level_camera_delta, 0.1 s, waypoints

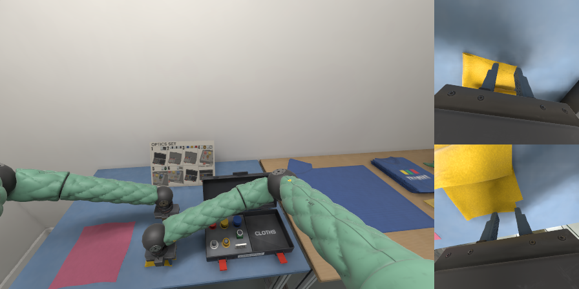R -218 806 297, 1 100 0, 100 -1 8, 33. L -241 805 473, 0 100 -1, 100 0 7, 33. Base. Camera 836, 0 55 83, 100 0 0

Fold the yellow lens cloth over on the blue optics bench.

R501514500500500501500 L499514500500500500500 B500500500
